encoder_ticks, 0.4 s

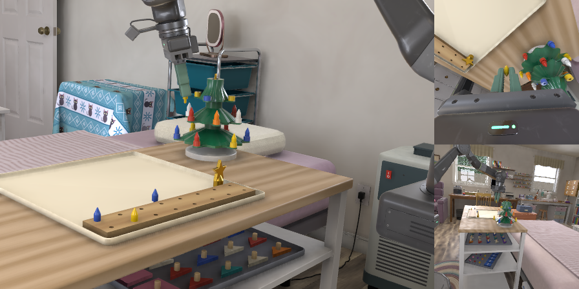R joints -32 51 56 -6 86 154, 605 237 981, -13 -21 -97, 86 -51 0, 10. Torso joints 447. Base. Camera -380 1074 1158, 70 -67 -22, -68 -73 6
1683,2624,2683,1976,3028,3801,10,447,0,0,2048

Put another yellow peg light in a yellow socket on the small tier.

1783,2676,2541,1982,3122,3814,8,447,0,0,2048
